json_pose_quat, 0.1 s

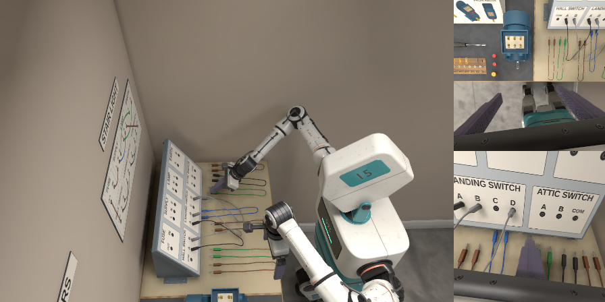R 499 -460 879, 63 -11 -77, -18 -98 0, 0. L 366 74 1229, 0 0 -100, 0 -100 0, 128. Base. Camera 580 608 2427, -9 -64 -76, -99 17 -2
{"right": {"position": [0.499, -0.460, 0.879], "rotation": [0.029, 0.937, -0.085, 0.339], "gripper": 0.000}, "left": {"position": [0.366, 0.074, 1.229], "rotation": [0.001, 1.000, 0.001, 0.000], "gripper": 0.128}, "base": [0.000, 0.000, 0.000]}

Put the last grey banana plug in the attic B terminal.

{"right": {"position": [0.513, -0.463, 0.859], "rotation": [0.030, 0.937, -0.085, 0.339], "gripper": 0.019}, "left": {"position": [0.365, 0.074, 1.229]}}
